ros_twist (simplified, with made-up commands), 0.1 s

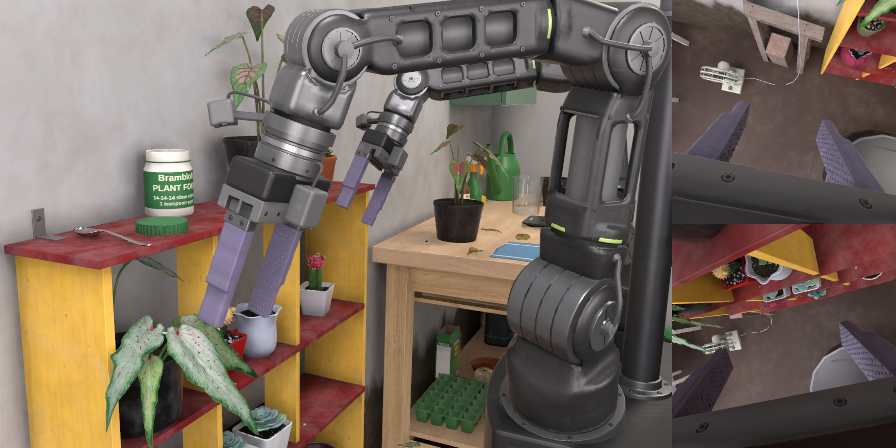R 477 -92 276, 24 40 -88, 0 -91 -41, 110. L 323 508 282, 28 16 -95, -1 -99 -17, 70. Camera -40 1018 485, 44 -88 -19, -89 -45 1

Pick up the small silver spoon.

right_twist: {linear: {x: 0.036, y: 0.198, z: 0.068}, angular: {x: 0.15, y: -0.45, z: -0.11}}
right_gripper: {position: 0.110}
left_twist: {linear: {x: 0.124, y: -0.071, z: 0.071}, angular: {x: 0.13, y: -0.36, z: 0.01}}
left_gripper: {position: 0.062}
